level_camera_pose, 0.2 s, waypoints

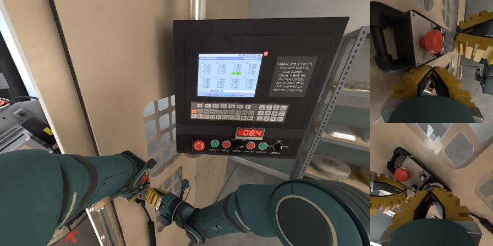R -119 460 383, -82 0 58, 45 64 63, 0. L -192 413 353, -29 86 42, 58 51 -64, 0. Head 35 25. Camera 1617, 0 42 91, 100 0 0
R470615346418500558545564563000 L452603338471586542558551436000 E500500

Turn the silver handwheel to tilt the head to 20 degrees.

hold
